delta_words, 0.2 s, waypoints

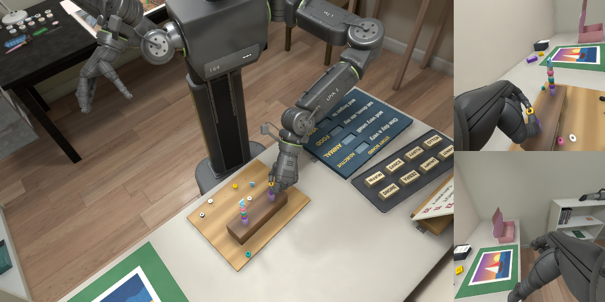R -322 435 522, 20 77 -61, -97 8 -21, 81, tips 13 -10 103, 18 89 104, 3 90 105, -11 90 102, -24 88 86. L 26 774 488, -42 91 -2, -3 0 100, 4, tips 15 -26 90, 15 -48 92, 5 -37 56, -8 -35 50, -18 -34 45. Base. Camera 906, -10 77 63, 99 13 0

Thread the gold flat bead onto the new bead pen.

R right 1 tipaway 0 L down 28 tipaway 0 close 4t500498499i501504498m500500500r500500500l500500500 B500500500
